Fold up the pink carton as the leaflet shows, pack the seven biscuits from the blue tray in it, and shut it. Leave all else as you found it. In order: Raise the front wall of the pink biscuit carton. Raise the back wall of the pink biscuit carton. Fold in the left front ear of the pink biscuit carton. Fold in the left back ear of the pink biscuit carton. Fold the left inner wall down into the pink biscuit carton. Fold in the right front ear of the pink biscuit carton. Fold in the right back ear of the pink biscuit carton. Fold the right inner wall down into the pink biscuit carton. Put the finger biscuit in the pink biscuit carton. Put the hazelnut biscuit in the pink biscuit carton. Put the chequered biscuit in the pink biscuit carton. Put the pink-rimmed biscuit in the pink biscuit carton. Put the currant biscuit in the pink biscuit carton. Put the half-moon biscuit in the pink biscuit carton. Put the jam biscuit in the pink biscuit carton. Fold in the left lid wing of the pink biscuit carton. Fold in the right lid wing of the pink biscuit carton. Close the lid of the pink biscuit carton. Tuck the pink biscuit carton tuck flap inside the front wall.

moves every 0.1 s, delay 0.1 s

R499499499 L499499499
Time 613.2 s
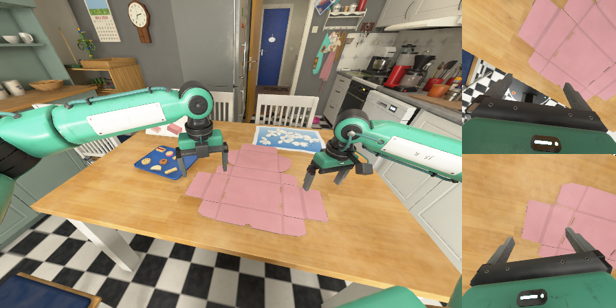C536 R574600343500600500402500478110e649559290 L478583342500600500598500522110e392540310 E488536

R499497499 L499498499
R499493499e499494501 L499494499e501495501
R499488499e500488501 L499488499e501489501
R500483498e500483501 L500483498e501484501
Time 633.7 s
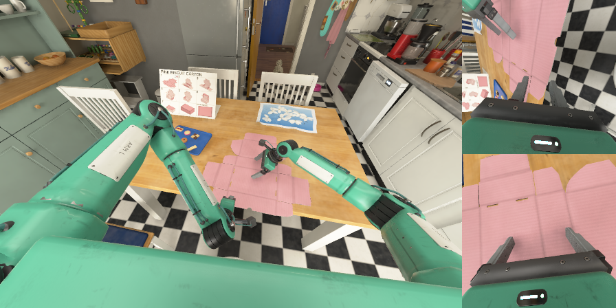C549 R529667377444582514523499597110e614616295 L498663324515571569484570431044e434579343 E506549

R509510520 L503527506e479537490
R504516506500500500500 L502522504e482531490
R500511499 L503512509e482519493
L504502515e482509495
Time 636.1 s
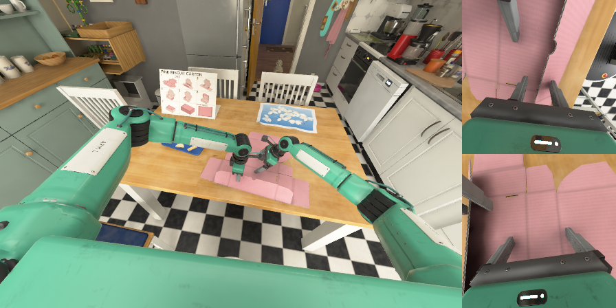C549 R533671385444582514523499597110e611617298 L508666361500600499477499403046e425576344 E506549

hold
hold
R501500499499500500460
R511487498494503503460 L500508503
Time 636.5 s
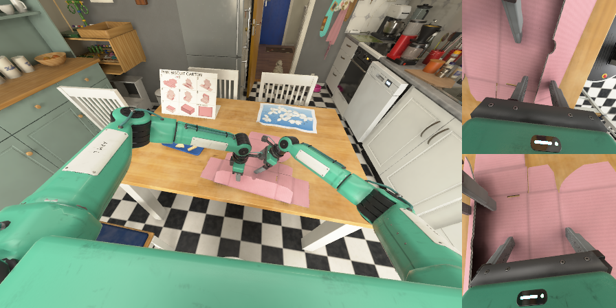C549 R533671385444582514523499597110e611617298 L508667362500600498477499403046e425577344 E506549

R521472497489506506460
R527461497487507508468 L499508500
R530460496486507509500
R533465497486507509500 L499508499
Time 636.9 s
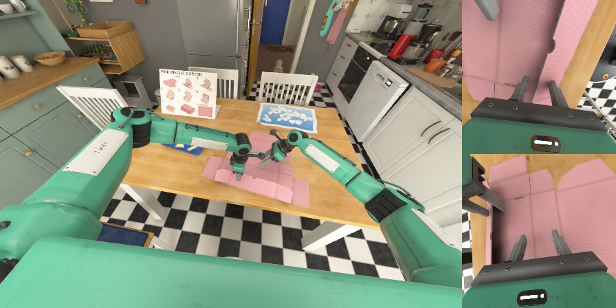C549 R542659384437578506530518594051e617612296 L508667362501600499477499403045e425577343 E506549

R535472499486507509500e512487499 L499509499
R538478500485507509500 L499509499
R540482500486507509500 L499510499
R540485500486507508500
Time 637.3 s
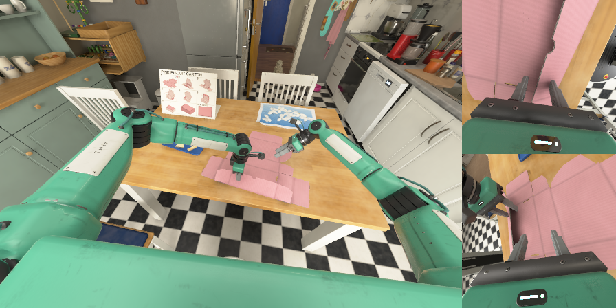C549 R559647383427568497536542583051e623607294 L508667363501600499477499403045e425577343 E506549

R541485501486507508500 L499511499
R540485501486508509500
R538486501486507508500 L499512499
R529490502486507508500
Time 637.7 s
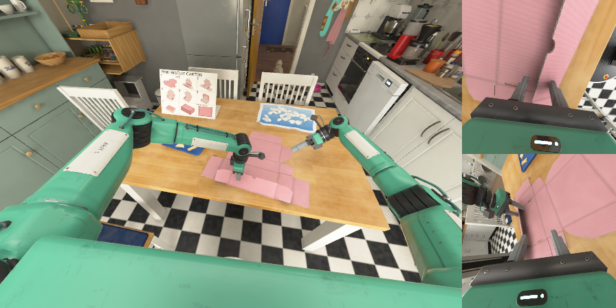C549 R577641384418556493538563568051e624604295 L508668363501600499477499403045e425577344 E506549

R517496503485507508500 L499513500
R507502504486507508500
R501504504486507508500 L499514499
R499505503487507508500
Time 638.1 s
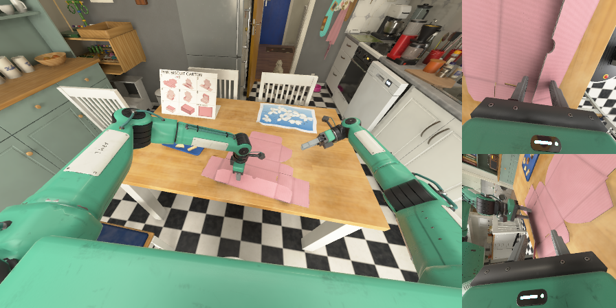C549 R585640385410543491534581548051e620604299 L509668363501600499477499403045e425577344 E506549

R498505503489506507500 L499514499
R499504503492504504500
R499501502496502502500 L499514499
hold
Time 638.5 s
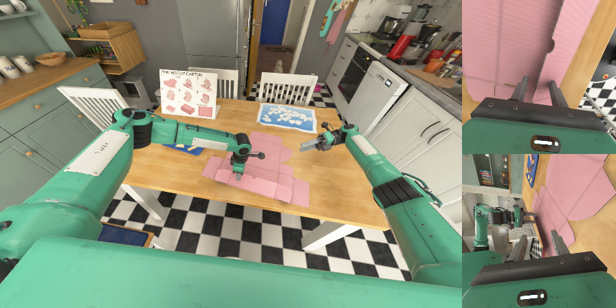C549 R585642387406534492529590533051e616605302 L509668363501600498477499403045e425577344 E506549

hold
hold
hold
hold
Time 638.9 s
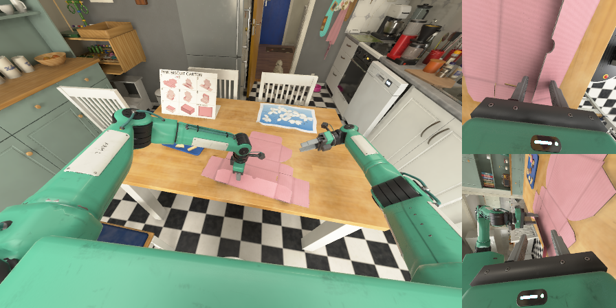C549 R585642387406533492529590532051e616605302 L509668363501600498477499403045e425577344 E506549

R499500500
hold
R499500500
hold
